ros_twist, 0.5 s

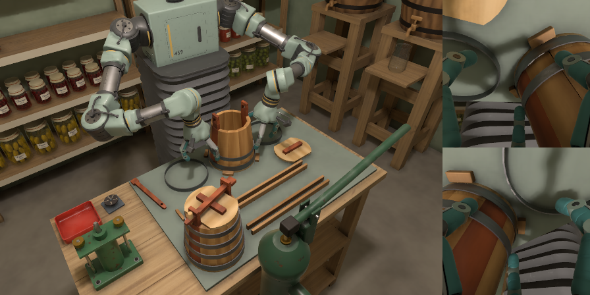R 418 -115 79, -6 21 -98, -93 -37 -2, 109, tips 0 -62 147, 54 31 147, -58 28 146. L 446 99 74, -12 -22 -97, 80 -60 4, 109, tips 0 62 147, 54 -31 147, -58 -27 146. Base. Camera 1245 -475 856, -67 35 -65, 49 87 -4

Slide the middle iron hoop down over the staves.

right_twist: {linear: {x: -0.002, y: -0.003, z: -0.001}, angular: {x: 0.00, y: 0.00, z: 0.01}}
right_gripper: {position: 0.109}
right_thumb: {thumb_x: 0.000, thumb_y: -0.005, thumb_z: -0.002}
right_index: {index_x: 0.000, index_y: 0.000, index_z: 0.000}
right_middle: {middle_x: 0.011, middle_y: 0.013, middle_z: -0.001}
left_twist: {linear: {x: 0.000, y: 0.005, z: -0.001}, angular: {x: 0.00, y: 0.00, z: 0.00}}
left_gripper: {position: 0.110}
left_thumb: {thumb_x: 0.000, thumb_y: 0.002, thumb_z: -0.001}
left_index: {index_x: 0.000, index_y: 0.000, index_z: 0.000}
left_middle: {middle_x: 0.011, middle_y: -0.015, middle_z: 0.001}
cmd_vel: {linear: {x: 0.000, y: 0.000}, angular: {z: 0.000}}
